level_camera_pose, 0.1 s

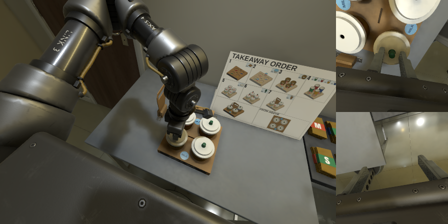R 578 319 -5, 0 100 0, 92 0 -39, 110. L 35 459 251, -1 100 0, -31 0 -95, 33. Base. Head 23 53. Camera 1379, 0 80 61, 100 0 0
R644580249500600500592500461110 L509615313499600500469500405033 B500500500 E500500

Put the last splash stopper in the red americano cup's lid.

L509612313
